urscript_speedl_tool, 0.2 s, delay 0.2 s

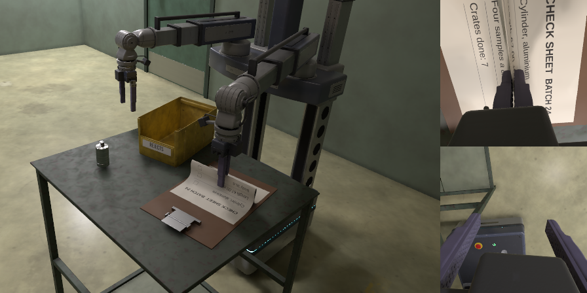R -299 583 1369, 0 100 0, -60 0 80, 80. L 56 584 886, 0 100 0, -58 0 -82, 2. Camera 623, 4 47 88, 100 -9 0

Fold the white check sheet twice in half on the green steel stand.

speedl(in_tool([0.000, 0.000, 0.000, 0.00, 0.00, 0.00]), a=5) # right
rq_move(0) # right
speedl(in_tool([-0.001, 0.020, -0.024, -0.70, -0.01, -0.01]), a=5) # left
rq_move(255) # left
